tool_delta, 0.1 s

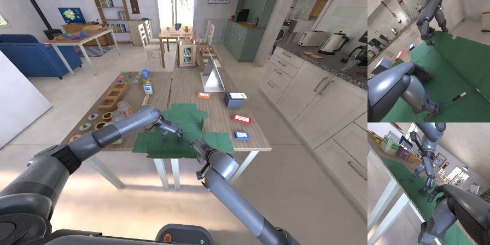R 59 554 332, -13 95 28, -40 -31 86, 35, tips 18 10 110, 27 80 112, 6 44 75, -13 40 67. L -69 582 443, 1 100 1, -100 1 0, 62, tips 17 -7 124, 27 -86 125, 6 -87 125, -16 -86 121. Base. Head 4 45. Camera 1420, 0 71 70, 100 0 0

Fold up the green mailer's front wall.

R499502503501500500497t499503499i500500500m500500500r500500500 L498500502500500500494t497494500i500500500m500500501r500500500 B500500500 E500500
